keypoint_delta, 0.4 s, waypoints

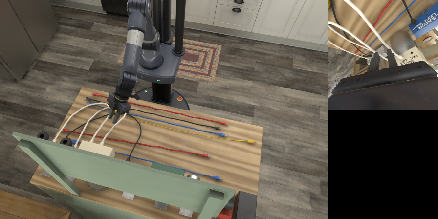R -258 1083 648, -40 84 -37, 68 0 -73, 24. Base. Camera 1288, -1 84 54, 100 1 0

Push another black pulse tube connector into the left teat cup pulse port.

R421564591488499565447500553 B500500500
